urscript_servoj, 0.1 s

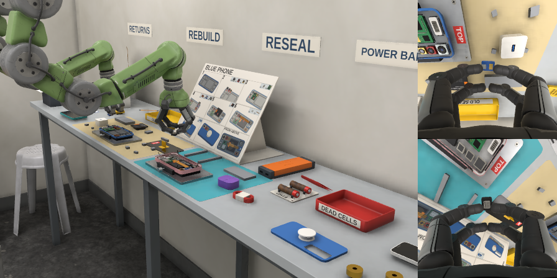R joints 1 -15 56 74 133 139 -2, 497 -183 83, 11 9 -99, -64 77 0, 11, tips 18 -13 131, 18 13 132, -18 7 128, -18 -7 128. L joints 13 -21 64 64 45 -123 -64, 490 285 55, 14 0 -99, 7 100 1, 16, tips 18 16 131, 18 -15 132, -18 -10 129, -18 10 129. Torso joints 739. Base. Camera -260 -1421 485, 56 78 -28, 81 -58 0
servoj([0.0194, -0.2566, 0.9693, 1.2869, 2.3126, 2.4185, -0.0268]) # right
rq_move(233) # right
set_thumb([0.018, -0.013, 0.131]) # right
set_index([0.018, 0.013, 0.132]) # right
set_middle([-0.018, 0.007, 0.128]) # right
set_ring([-0.018, -0.007, 0.128]) # right
servoj([0.2317, -0.3611, 1.1159, 1.1134, 0.7840, -2.1537, -1.1164]) # left
rq_move(223) # left
set_thumb([0.018, 0.016, 0.131]) # left
set_index([0.018, -0.015, 0.132]) # left
set_middle([-0.018, -0.010, 0.129]) # left
set_ring([-0.018, 0.010, 0.129]) # left
set_torso([0.739])
set_base([0.000, 0.000, 0.0000])

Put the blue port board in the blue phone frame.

servoj([0.0196, -0.2568, 0.9689, 1.2875, 2.3135, 2.4181, -0.0266]) # right
rq_move(255) # right
set_thumb([0.018, -0.009, 0.129]) # right
set_index([0.017, 0.006, 0.128]) # right
set_middle([-0.018, 0.007, 0.127]) # right
servoj([0.1006, -0.4433, 1.1573, 1.1524, 0.7650, -2.1400, -0.9802]) # left
rq_move(253) # left
set_thumb([0.018, 0.014, 0.130]) # left
set_index([0.018, -0.011, 0.130]) # left
set_middle([-0.018, -0.012, 0.130]) # left
set_base([0.000, 0.000, 0.0001])
